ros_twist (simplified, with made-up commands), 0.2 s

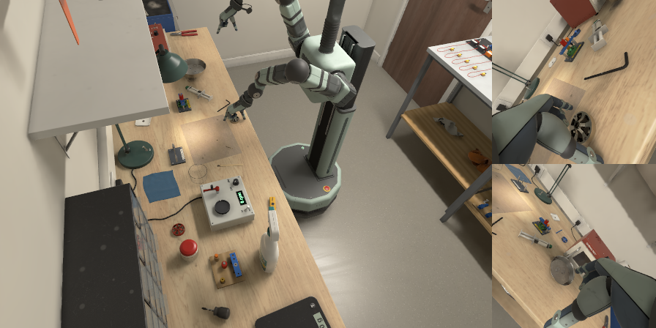R 410 -385 237, 0 0 -100, 100 0 0, 61, tips 13 -11 103, 13 89 104, 5 37 62, -9 34 55. L 499 22 13, -1 0 -100, -98 22 1, 59, tips 13 10 103, 13 -88 104, 5 -36 62, -9 -34 55. Base. Camera 832 1123 1115, -21 -58 -79, -95 32 2

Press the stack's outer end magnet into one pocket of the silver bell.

right_twist: {linear: {x: 0.000, y: 0.000, z: 0.000}, angular: {x: 0.00, y: 0.00, z: 0.00}}
right_gripper: {position: 0.061}
right_thumb: {thumb_x: 0.000, thumb_y: 0.000, thumb_z: 0.000}
right_index: {index_x: 0.000, index_y: 0.000, index_z: 0.000}
right_middle: {middle_x: 0.000, middle_y: 0.000, middle_z: 0.000}
right_ring: {ring_x: 0.000, ring_y: 0.000, ring_z: 0.000}
left_twist: {linear: {x: 0.000, y: 0.000, z: 0.000}, angular: {x: 0.00, y: 0.00, z: 0.00}}
left_gripper: {position: 0.061}
left_thumb: {thumb_x: 0.000, thumb_y: 0.000, thumb_z: 0.000}
left_index: {index_x: 0.000, index_y: 0.000, index_z: 0.000}
left_middle: {middle_x: 0.000, middle_y: 0.000, middle_z: 0.000}
left_ring: {ring_x: 0.000, ring_y: 0.000, ring_z: 0.000}
cmd_vel: {linear: {x: 0.000, y: 0.000}, angular: {z: 0.00}}
